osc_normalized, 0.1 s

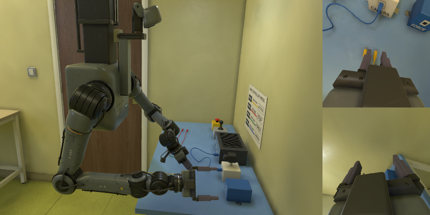R 498 -198 202, 99 10 3, 8 -45 -89, 94. L 409 161 63, 59 11 -80, 18 -98 0, 30. Base. Camera 388 -1035 720, -11 96 -27, 99 12 2

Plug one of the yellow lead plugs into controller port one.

[0.000, 0.000, 0.000, 0.000, 0.000, 0.000, -1.00, 0.000, -0.005, -0.038, 0.000, 0.000, 0.000, 0.37, 0.000, 0.000, 0.000]
